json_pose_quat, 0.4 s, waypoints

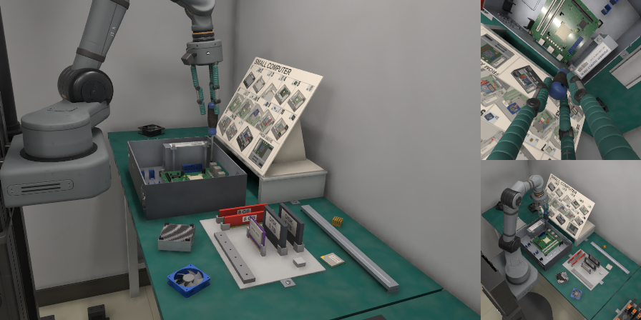R 477 229 209, 12 -6 -99, -98 14 -12, 35. Base. Camera 102 -894 491, 37 86 -35, 93 -37 5
{"arm": {"position": [0.477, 0.229, 0.209], "rotation": [0.025, -0.651, 0.756, -0.061], "gripper": 0.035}, "base": [0.000, 0.000, 0.000]}

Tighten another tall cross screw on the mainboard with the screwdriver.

{"arm": {"position": [0.480, 0.230, 0.207], "rotation": [-0.004, -0.241, 0.969, -0.062], "gripper": 0.000}, "base": [0.000, -0.001, 0.000]}
